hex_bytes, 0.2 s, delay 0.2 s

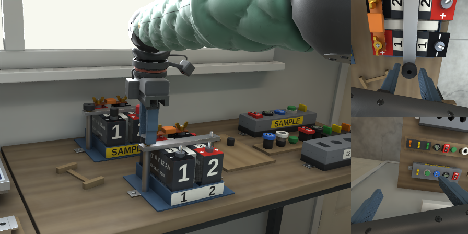R 524 56 1305, 0 100 0, -63 0 -78, 110. L -39 270 769, 1 100 0, 33 -1 -95, 37. Base. Camera 400, 2 29 96, 100 -6 0

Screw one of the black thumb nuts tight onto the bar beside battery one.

8008008008008008000008098058008087FC9A8FFF800800800
